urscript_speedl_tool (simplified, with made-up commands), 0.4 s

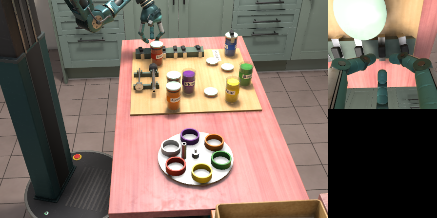R -69 868 1629, 0 100 0, -87 0 49, 28, tips 0 -22 152, 20 11 152, -19 11 152. Base. Camera 962, -1 61 79, 100 2 0

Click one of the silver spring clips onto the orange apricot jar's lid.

speedl(in_tool([0.000, -0.002, 0.036, 0.00, 0.00, -0.02]), a=5)
rq_move(205)
set_thumb([0.000, 0.000, 0.000])
set_index([0.000, 0.000, 0.000])
set_middle([0.000, 0.000, 0.000])
set_base([0.000, 0.000, 0.000])
